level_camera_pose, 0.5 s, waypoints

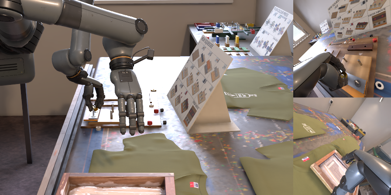R -39 466 1206, -1 100 1, 21 1 -98, 96, tips 17 -13 122, 29 106 123, 6 107 125, -18 107 121. L -196 600 1703, 5 100 -3, -63 0 -78, 17, tips 17 -31 124, 25 -66 125, 6 -63 125, -14 -43 56. Base. Camera 657, 0 32 95, 100 0 0
R490616552499600501521501402096t500500500i500500500m500500500r500500500 L451650676505600497437500422017t500500500i500500500m500500500r500500500 B500500500

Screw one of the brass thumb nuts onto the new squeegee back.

L451650676505600496440500420025t500503500i500497500m500496500
